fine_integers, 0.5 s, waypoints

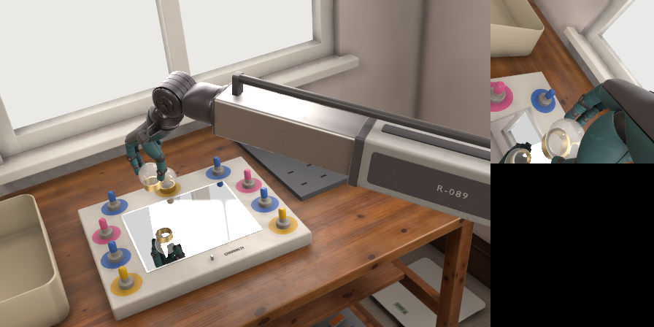R 855 164 921, 0 -1 -100, 100 4 0, 44, tips 15 15 122, 23 74 123, 5 74 123, -8 29 64, -17 31 57. Base. Camera 13 777 1566, 57 -62 -54, -77 -63 -10
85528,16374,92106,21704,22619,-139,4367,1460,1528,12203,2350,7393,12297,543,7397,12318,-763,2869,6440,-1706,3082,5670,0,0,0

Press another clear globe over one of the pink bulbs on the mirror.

89090,28228,91264,19939,24270,79,2951,1712,3751,11696,2291,6284,12178,544,6199,11994,-777,2870,6320,-1647,3101,5739,-4,-7,1
